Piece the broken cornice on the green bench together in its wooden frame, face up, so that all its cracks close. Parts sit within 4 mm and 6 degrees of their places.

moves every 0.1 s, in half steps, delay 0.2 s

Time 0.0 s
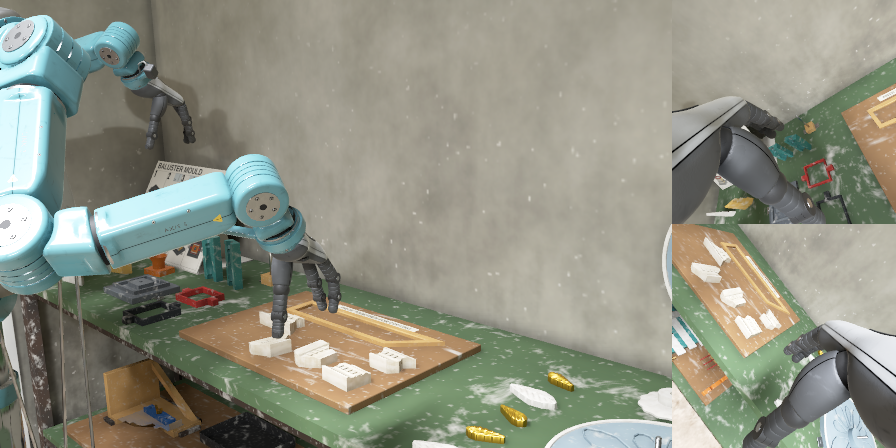C513 R485589491500600500553500585096t515488623i521606624m504606625e406552458 L412542635500600500447500415096t515512623i521394624m504394625e332505642

hold
B501497499
B505488496
B510477491
B514465487
B517456484
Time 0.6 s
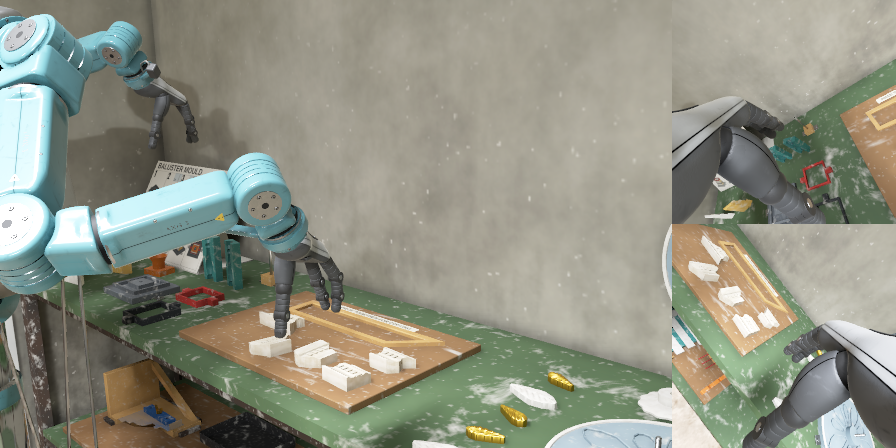C513 R487589489500600500554500584096t515488623i521606624m504606625e408552457 L416542634500600500446500416096t515512623i521394624m504394625e335505642

B520449481
B522444479
B523441478
B524442478
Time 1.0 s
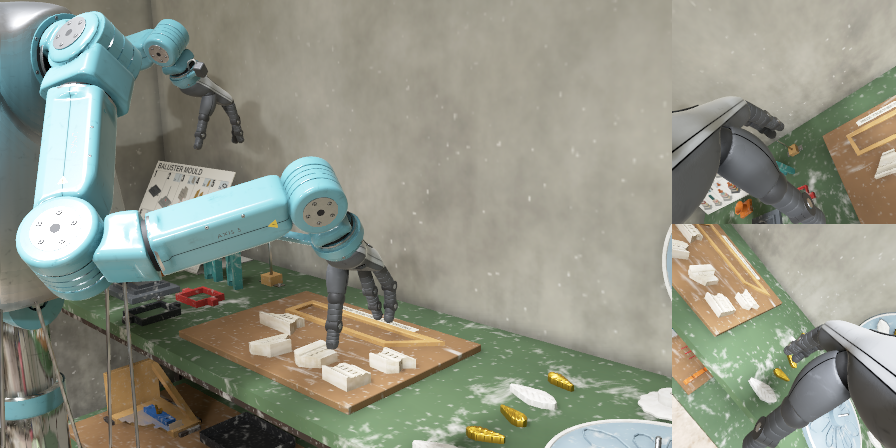C513 R506589477500600500558500581096t515488623i521606624m504606625e423552450 L443542625500600500442500419096t515512623i521394624m504394625e359506639

B523444479
B520449481
B517456484
B514465487
